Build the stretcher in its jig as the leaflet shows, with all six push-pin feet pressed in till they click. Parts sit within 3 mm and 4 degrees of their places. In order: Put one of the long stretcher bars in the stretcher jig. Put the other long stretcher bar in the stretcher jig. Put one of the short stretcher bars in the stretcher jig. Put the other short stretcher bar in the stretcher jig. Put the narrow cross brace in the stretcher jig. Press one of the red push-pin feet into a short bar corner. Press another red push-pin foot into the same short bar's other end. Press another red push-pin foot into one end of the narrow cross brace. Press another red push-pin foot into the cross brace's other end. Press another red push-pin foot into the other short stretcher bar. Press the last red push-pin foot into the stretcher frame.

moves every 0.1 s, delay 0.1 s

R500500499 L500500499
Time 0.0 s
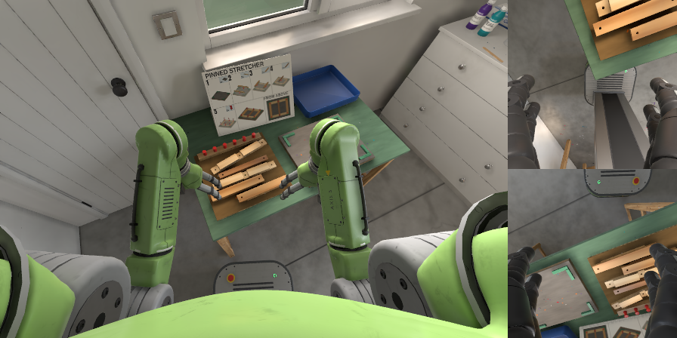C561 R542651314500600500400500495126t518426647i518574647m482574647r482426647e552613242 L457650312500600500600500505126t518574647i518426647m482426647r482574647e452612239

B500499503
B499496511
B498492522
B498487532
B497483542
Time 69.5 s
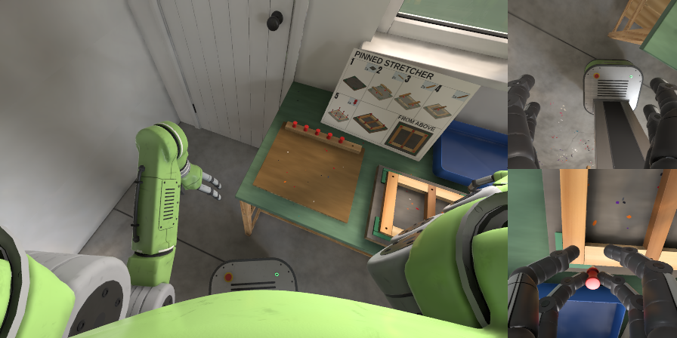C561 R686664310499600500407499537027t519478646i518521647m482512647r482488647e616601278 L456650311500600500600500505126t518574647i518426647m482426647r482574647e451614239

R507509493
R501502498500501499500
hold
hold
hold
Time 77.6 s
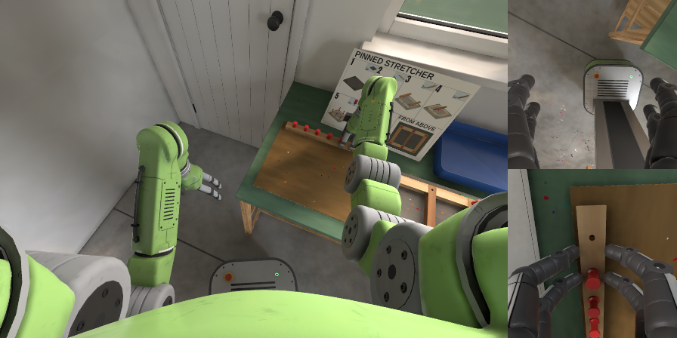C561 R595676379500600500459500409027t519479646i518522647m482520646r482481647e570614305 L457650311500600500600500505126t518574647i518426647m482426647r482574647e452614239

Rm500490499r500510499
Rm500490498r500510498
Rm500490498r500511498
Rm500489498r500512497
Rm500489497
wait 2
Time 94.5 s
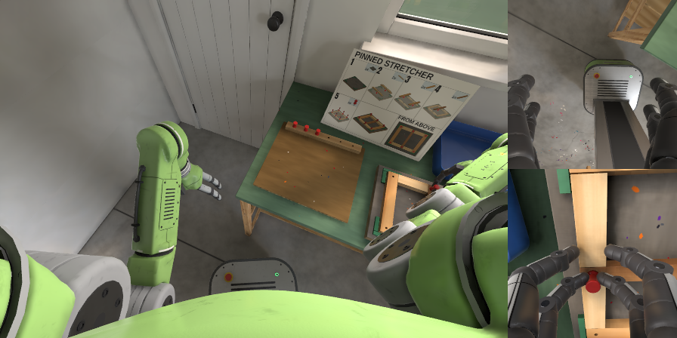C561 R665673325501600500459500409027t519479646i518522647m482512646r482489646e601612282 L457650312500600500600500505126t518574647i518426647m482426647r482574647e452614240

Rr500510497
R498510499
R498507499
R498504499
R498501499
R498499499
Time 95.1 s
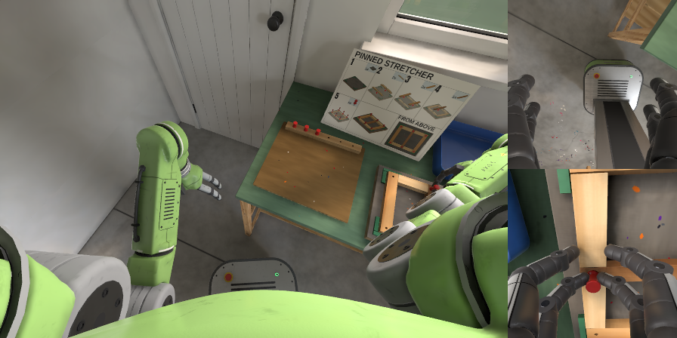C561 R665673324500600500459500409027t519479646i518522647m482512646r482489646e601612282 L457650312500600500600500505126t518574647i518426647m482426647r482574647e452614240

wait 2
Rm500491497r500508497
Rm500497499r500503499
R499499499i500501500m500501500r500499500
Rt500498500i500502500m500502500r500499500
Rt500497500i500503500m500502500r500498500
R499497499i500502500m500502500
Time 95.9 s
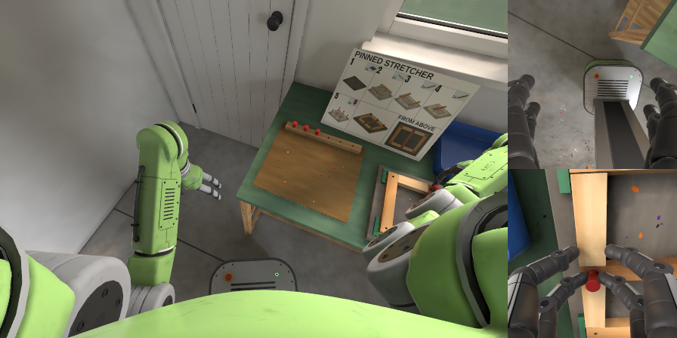C561 R665673324500600500459500409029t519478647i518523647m482514647r482487647e600612281 L457650311500600500600500505126t518574647i518426647m482426647r482574647e451614239

R499487499t500501500i500499500
R497478501t500503500i500498500r500499500
R486477509m500501500r500499500
R473482517t500501500m500501499r500499499
R464489523m500506499r500494499
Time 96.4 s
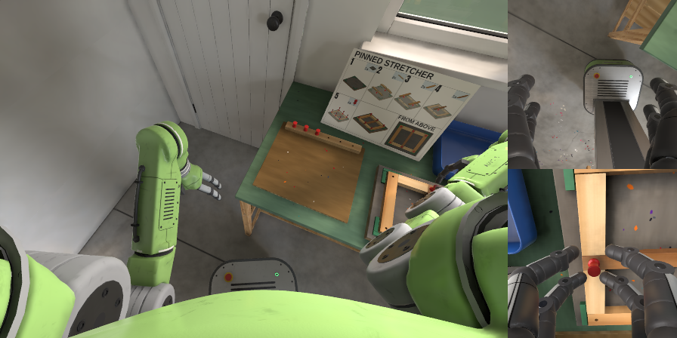C561 R660665327501600500459500409027t519479646i518522647m482516647r482485647e596611283 L456650311500600500600500505126t518574647i518426647m482426647r482574647e451614239

R460495527m500505500
R458499529r500495500
R458500529
R458499529
R457499528
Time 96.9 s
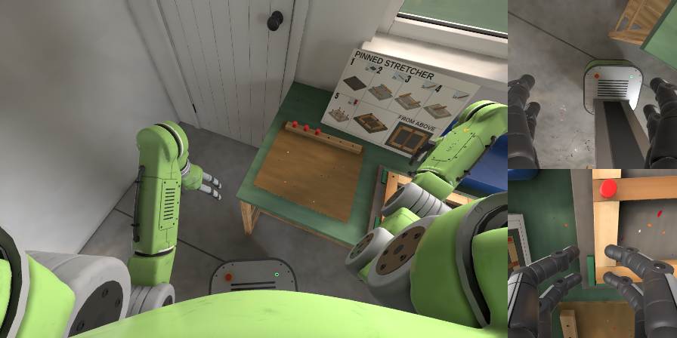C561 R638663342501600500459500409027t519479646i518522647m482521647r482479647e585614287 L457650311500600500600500505126t518574647i518426647m482426647r482574647e451614239

R457499528
R457499528
R458499528
R458499529
R458499529
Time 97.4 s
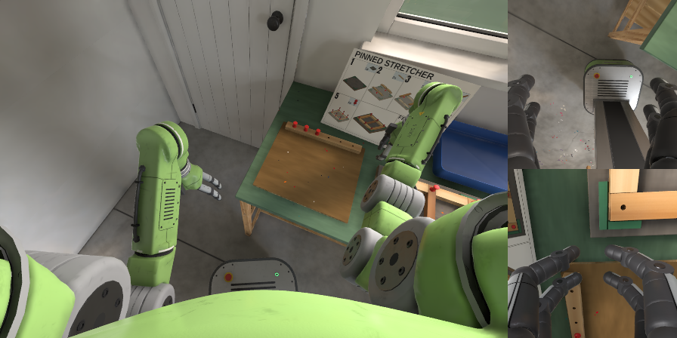C561 R615663358501600499459500409027t519479646i518522647m482521647r482479647e576615294 L457650311500600500600500505126t518574647i518426647m482426647r482574647e452614239

R457499528
R457499528
R458498529
R458498529
R458500528
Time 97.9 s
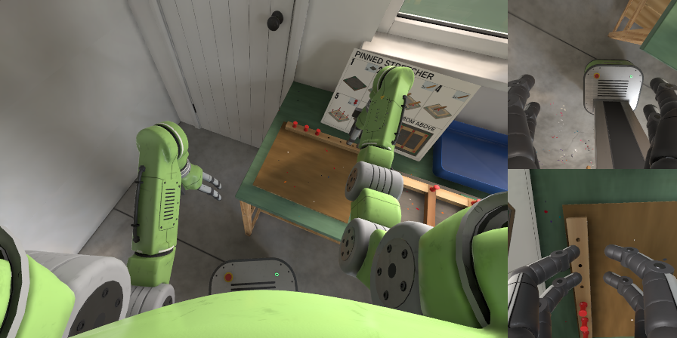C561 R592663375501600499459500409027t519479646i518522647m482521647r482479647e567612304 L457650311500600500600500505126t518574647i518426647m482426647r482574647e452614239

R460502527
R463504524
R472509518
R483513511
R492508504
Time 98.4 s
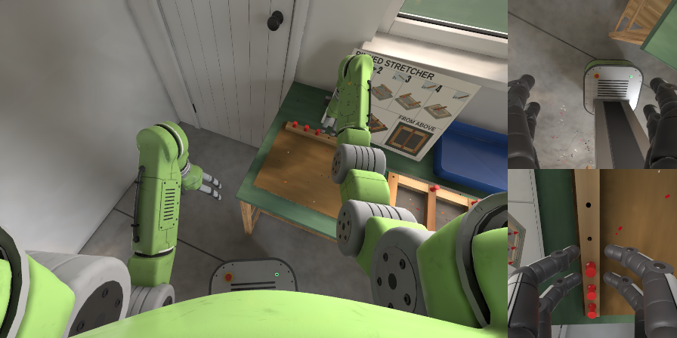C561 R573667388501600499459499409027t519479646i518522647m482521647r482479647e561609312 L457650311500600500600500505126t518574647i518426647m482426647r482574647e452614239

R498502500
hold
hold
R501507499501500501500
R501515500
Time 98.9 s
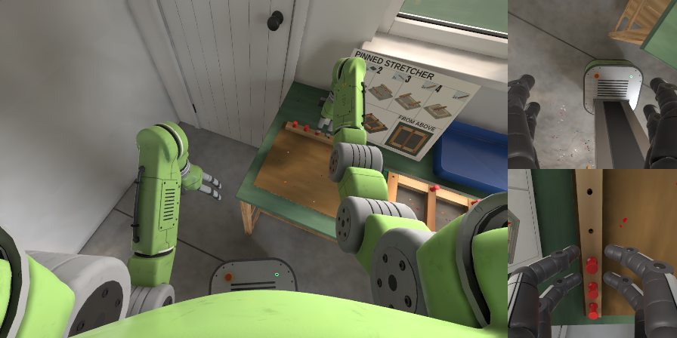C561 R572668389500600500459500409027t519479646i518522647m482521647r482479647e560610312 L457650311500600500600500505126t518574647i518426647m482426647r482574647e452614239

R501517499
R501515499
R500509499
R500502499
hold
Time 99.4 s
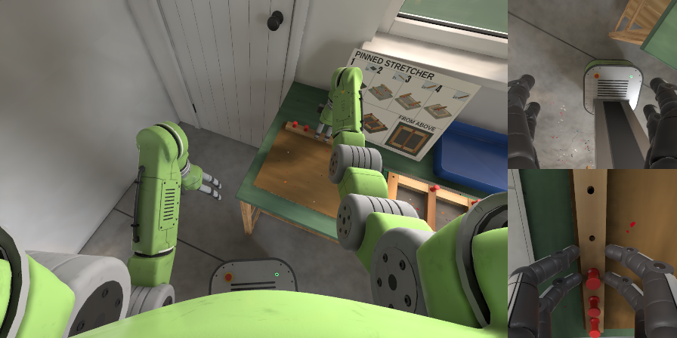C561 R572676389499600500459500409027t519479646i518522647m482521647r482479647e561611312 L457650311500600500600500505126t518574647i518426647m482426647r482574647e452614239

hold
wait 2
R499499499
R498499499
hold
hold
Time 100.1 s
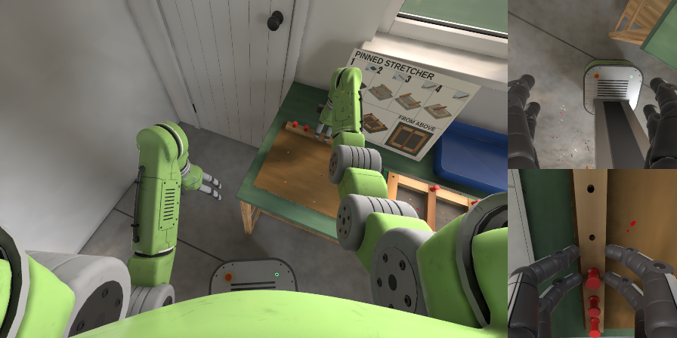C561 R572676389500600500459500409027t519479646i518522647m482521647r482479647e561612312 L457650311500600500600500505126t518574647i518426647m482426647r482574647e452614239

hold
Rm500490499r500510499
hold
Rm500489499r500510499
Rm500490498r500510498
Rm500489497r500511498
Rm500488496r500511497
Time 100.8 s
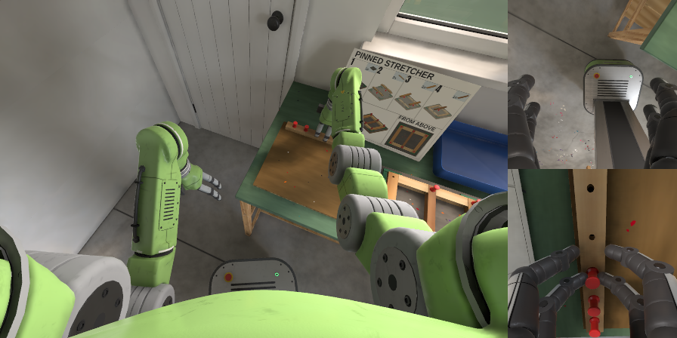C561 R572676389500600500459500409027t519479647i518522647m482512647r482488647e561612312 L457650311500600500600500505126t518574647i518426647m482426647r482574647e452614239

Rr500511497
R500499498
hold
hold
hold
R499488499
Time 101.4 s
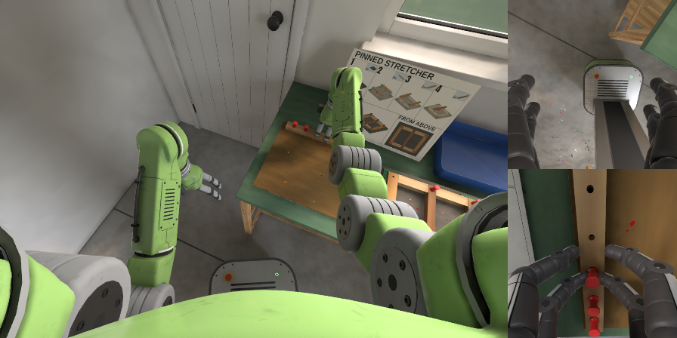C561 R572676389500600500459500409027t519479646i518522647m482512647r482488647e561612312 L457650311500600500600500505126t518574647i518426647m482426647r482574647e452614239

R500476498
R504470491
R510471483
R518479471
R524488461
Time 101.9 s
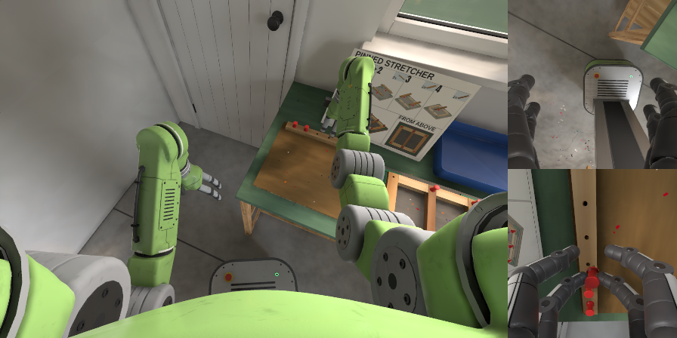C561 R577662381500600501459501409027t519479646i518522647m482512647r482487648e562613306 L457650311500600500600500505126t518574647i518426647m482426647r482574647e452614239

R527495456
R528498455
R528500455
R528500456
R528500455
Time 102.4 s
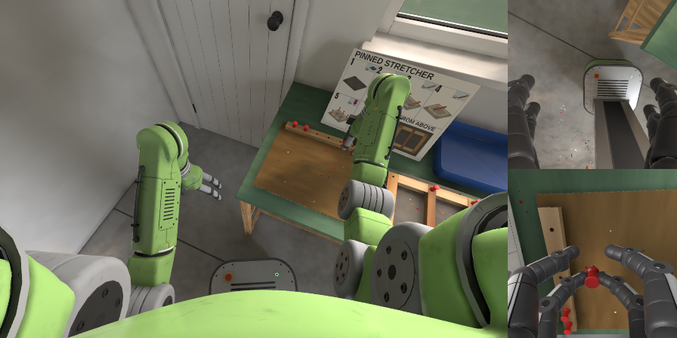C561 R592661358499600502459501409027t519479646i518522647m482512647r482487648e566619288 L457650311500600500600500505126t518574647i518426647m482426647r482574647e452614239

R528500455
R528500455
R528500455
R528501454
R528501454
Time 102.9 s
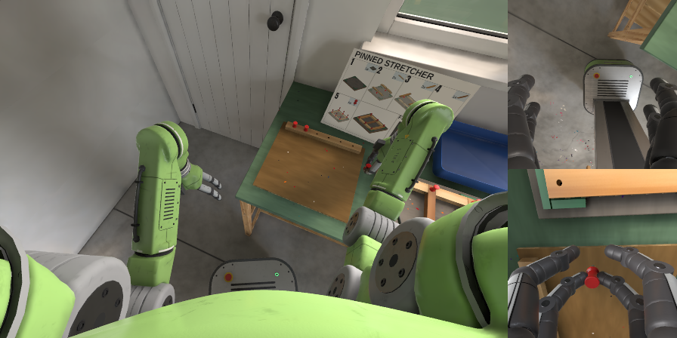C561 R607661334499600501459501409027t519479646i518522647m482512647r482487648e566621272 L457650311500600500600500505126t518574647i518426647m482426647r482574647e452614239

R528500455499500499500
R528500455
R528500455
R528500455
R528500455
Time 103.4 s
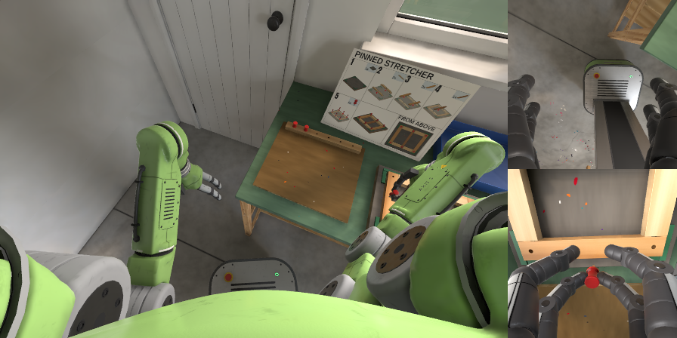C561 R623661310500600501459501409027t519479646i518522647m482512647r482487648e566621262 L457650312500600500600500505126t518574647i518426647m482426647r482574647e452614239

R527500455
R527500455
R527500455
R527502457
R524505460
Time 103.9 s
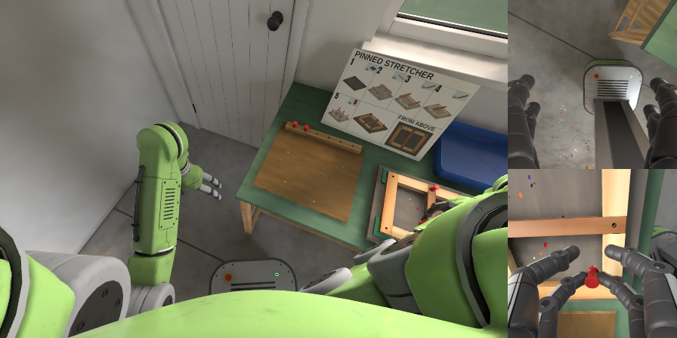C561 R638662286500600501459501409027t519479646i518522647m482512647r482487648e570619257 L457650312500600500600500505126t518574647i518426647m482426647r482574647e452614239

R518510470
R511513481
R505508491
hold
hold
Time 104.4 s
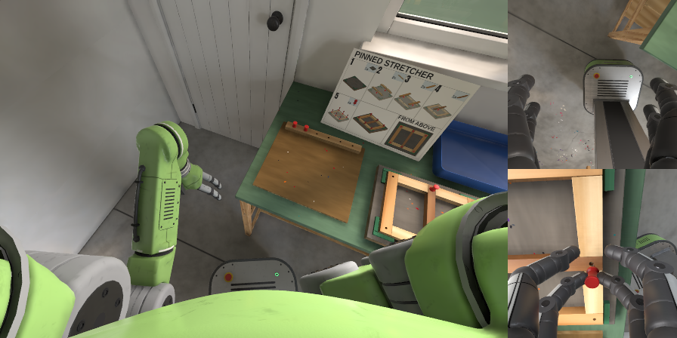C561 R644666277500600501459501409027t519479646i518522647m482512647r482487648e572621255 L457650312500600500600500505126t518574647i518426647m482426647r482574647e451614239

hold
hold
R500502500499500500500
R500504501
R500504501
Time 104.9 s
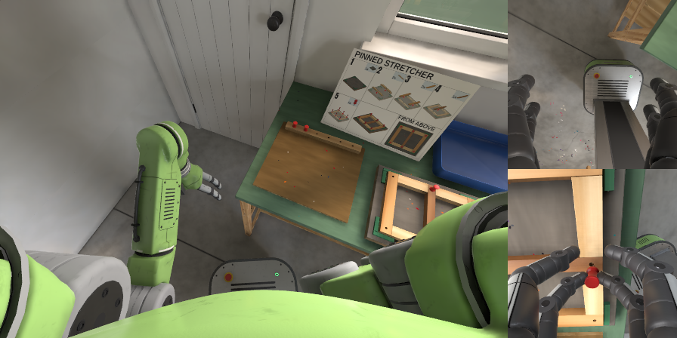C561 R644667277500600500459499409027t519479646i518522647m482512647r482487648e572621255 L457650312500600500600500505126t518574647i518426647m482426647r482574647e452614240

R500504501
R499504500
R499503499
R499502499
hold
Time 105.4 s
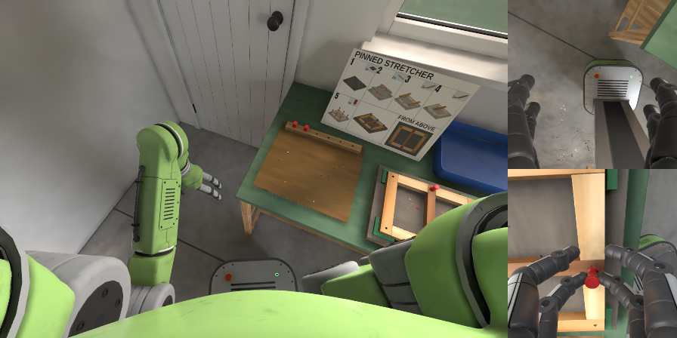C561 R644669277500600500459500409027t519479646i518522647m482512647r482487648e572622255 L457650312500600500600500505126t518574647i518426647m482426647r482574647e452614239

hold
R499505499
R499508499
R499510499
R499510499
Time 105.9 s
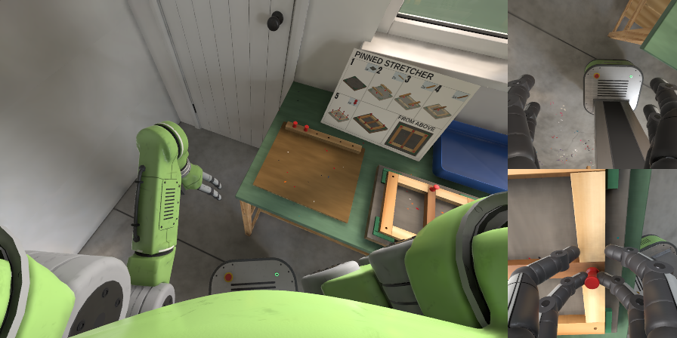C561 R644671277500600500459500409027t519479646i518522647m482511647r482488648e572623255 L457650312500600500600500505126t518574647i518426647m482426647r482574647e452614240

R499510499
R499511499
R499512499
R500510499
hold
hold
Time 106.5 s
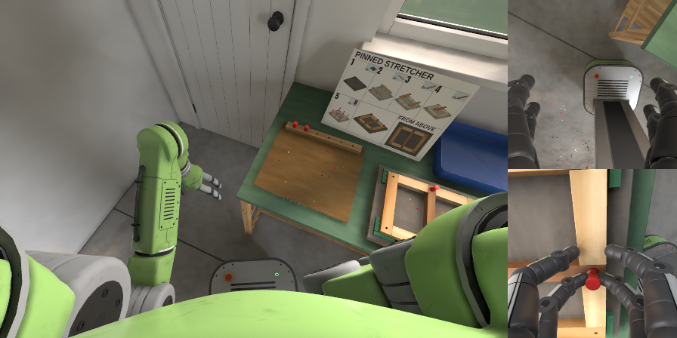C561 R645673278500600501459501409027t519479646i518522647m482512646r482488647e573624255 L457651312500600500600500505126t518574647i518426647m482426647r482574647e453614240

R500507499
R500504499
R500501499
R500499499
R499499499
hold
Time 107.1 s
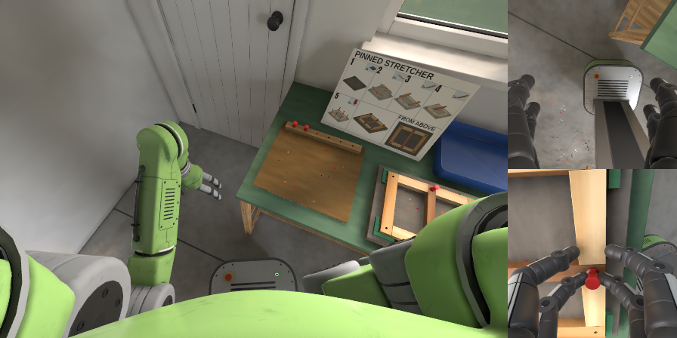C561 R644672277500600500459500409027t519479646i518522647m482512647r482488648e572623255 L457650312500600500600500505126t518574647i518426647m482426647r482574647e451614239

Rr500511496
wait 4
R499500499
hold
hold
Rm500494498r500506498
Rm500500501r500501500
Rt500499500i500501500m500501500r500499500
R499499499t500498500i500502500m500502500r500498500
Rt500497500i500503500m500502499r500498500
R499497500t500498500i500502500r500498500
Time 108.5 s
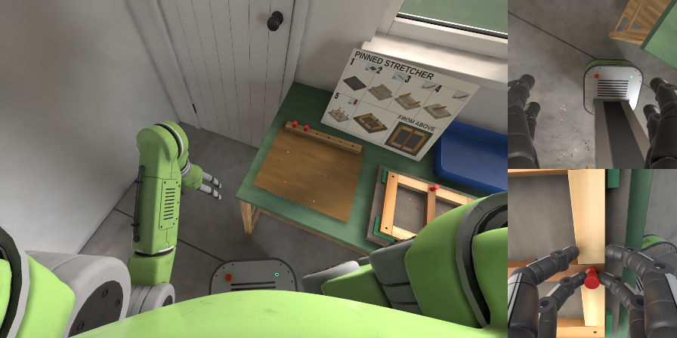C561 R644672277500600500459500409030t519477647i518523647m482513647r482485648e571623255 L457650312500600500600500505126t518574647i518426647m482426647r482574647e452614239

R499487500t500501500i500499500m500502500
R498477502t500503500i500498500m500503500r500498499
R489478514t500502500i500497500m500507500r500495499
R479484528r500494499
R473491538i500499500
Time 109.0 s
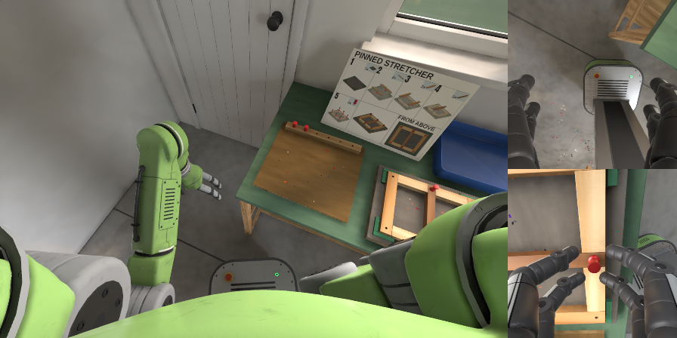C561 R640664282500600500459500409028t519478647i518522647m482519647r482481647e569620256 L457650312500600500600500505126t518574647i518426647m482426647r482574647e451614240

R469497542r500498500
R468499543
R469499544
R469499543
R469499543
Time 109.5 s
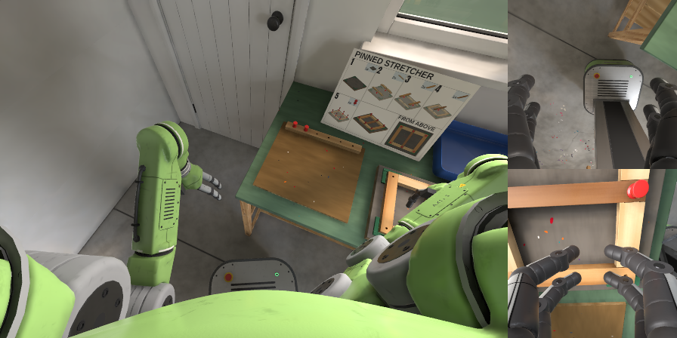C561 R624663305501600499459499409027t519478647i518522647m482522647r482478647e565621261 L457650312500600500600500505126t518574647i518426647m482426647r482574647e452614239

R468500544
R468500543
R469499543
R469499543
R469499543
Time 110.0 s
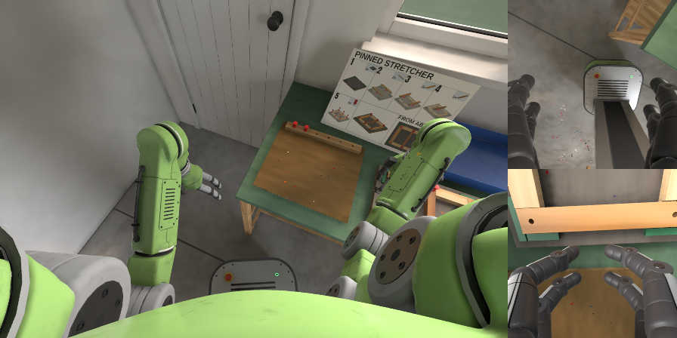C561 R607663329501600499459499409027t519478647i518522647m482522647r482478647e565622270 L457650311500600500600500505126t518574647i518426647m482426647r482574647e452614239

R469499543
R469499544
R469499544
R469499543502500500500
R468498543
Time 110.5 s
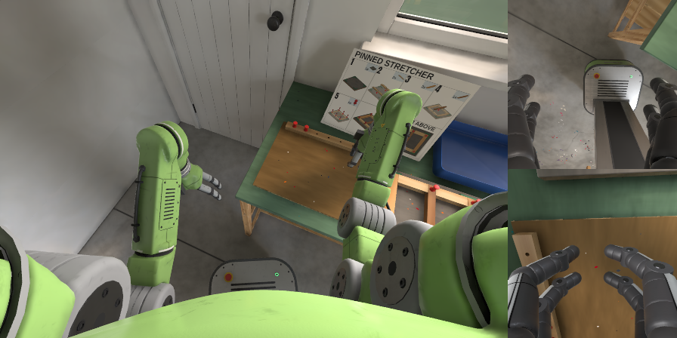C561 R589663353500600499459499409027t519478647i518522647m482522647r482478647e563621286 L457650311500600500600500505126t518574647i518426647m482426647r482574647e452614239

R469498543
R469499543
R469499543
R469499543
R471500542
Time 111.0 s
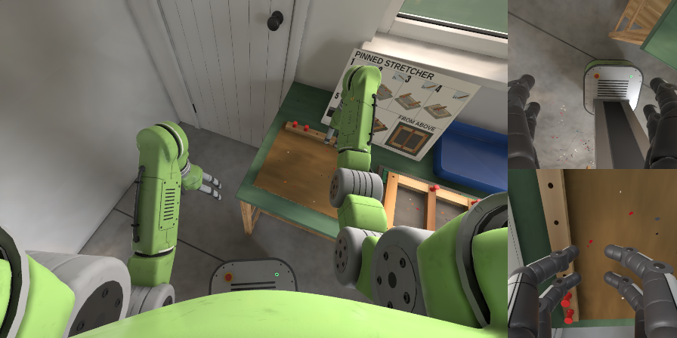C561 R572663377501600499459499409027t519478647i518522647m482522647r482478647e559614305 L457650311500600500600500505126t518574647i518426647m482426647r482574647e452614239

R473503539
R480509529
R487512518
R494508508
R499502502
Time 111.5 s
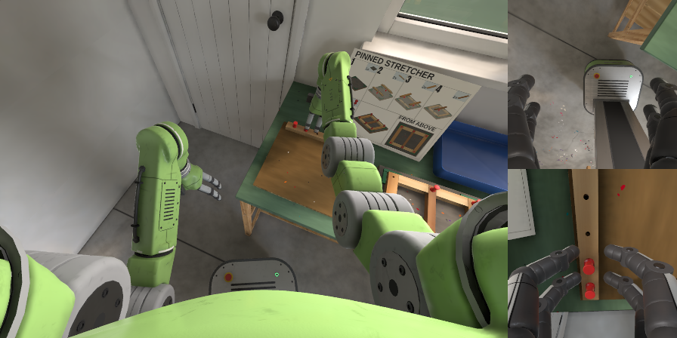C562 R560668393501600499459499409027t519478647i518522647m482522647r482478647e555607316 L457650311500600500600500505126t518574647i518426647m482426647r482574647e452614238

hold
hold
hold
hold
R501499499
R502499499
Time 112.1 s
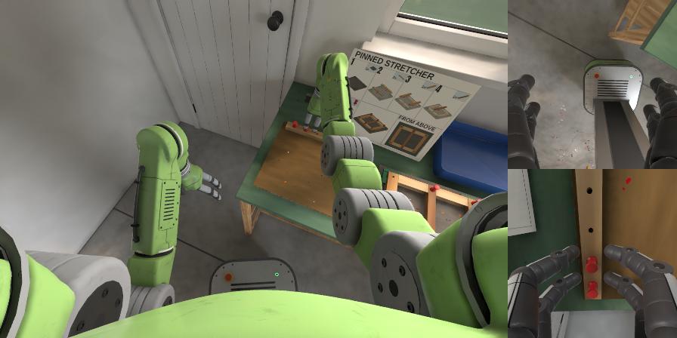C561 R560668393500600500459500409027t519478647i518522647m482522647r482478647e555607316 L457650311500600500600500505126t518574647i518426647m482426647r482574647e452614239

hold
hold
hold
R500507499
R500515499
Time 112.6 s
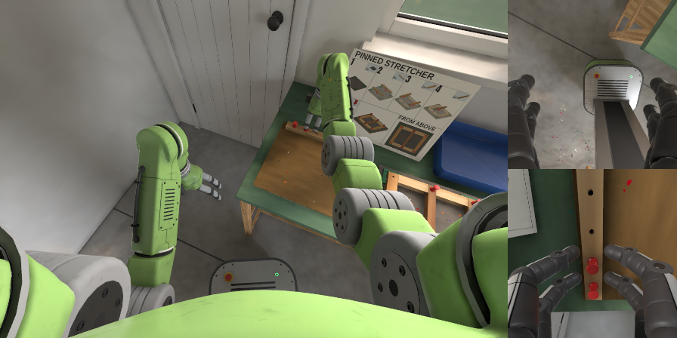C561 R561669394500600500459500409027t519478647i518522647m482522647r482478647e555607316 L457650311500600500600500505126t518574647i518426647m482426647r482574647e452614239

R500517499
R500515499
R500509499
hold
hold
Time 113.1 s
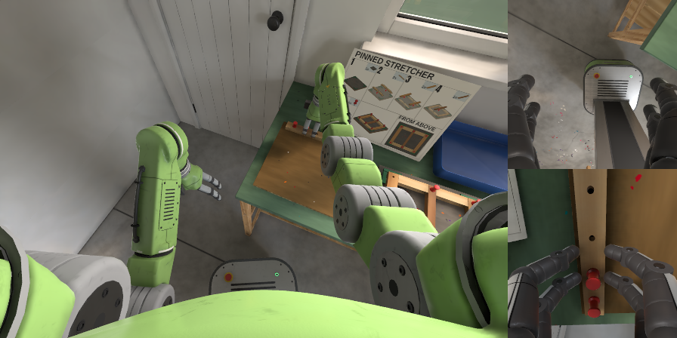C561 R561676394500600500459500409027t519478647i518522647m482522647r482478647e555608317 L457650311500600500600500505126t518574647i518426647m482426647r482574647e452614239

hold
hold
R499499499
hold
R499499498
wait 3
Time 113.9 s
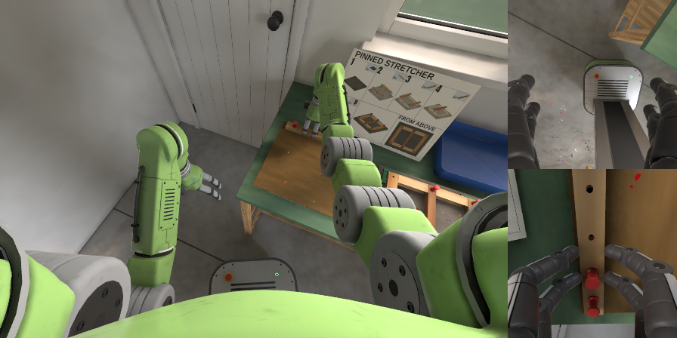C561 R561676393500600500459500409027t519478647i518522647m482522647r482478647e555609316 L457650311500600500600500505126t518574647i518426647m482426647r482574647e452614239

Rm500490499r500511499
hold
Rm500489499r500511499
Rm500489498r500510498
Rm500489497r500512497
R500499499m500488496r500512496
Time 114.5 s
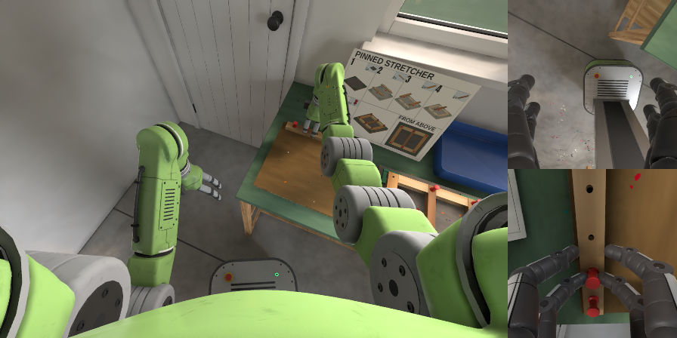C561 R561676394500600500459500409027t519478647i518522647m482512647r482488647e555609316 L457650311500600500600500505126t518574647i518426647m482426647r482574647e452614239

hold
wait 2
R500487499
R501475498
R508469492
R517470484
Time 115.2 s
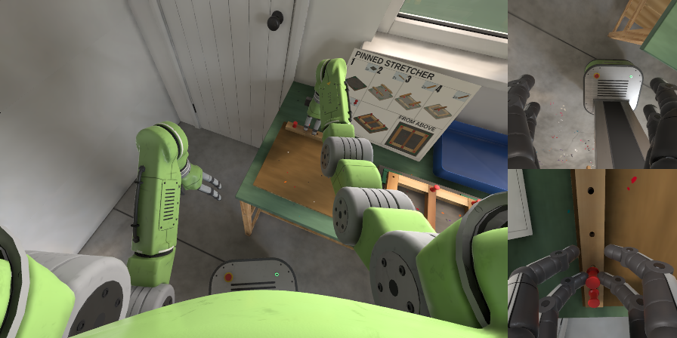C561 R561669393500600501459501409027t519478647i518522647m482512647r482488647e556608315 L457650311500600500600500505126t518574647i518426647m482426647r482574647e452614238

R528478476
R538488469
R543496466
R543499465
R543500465
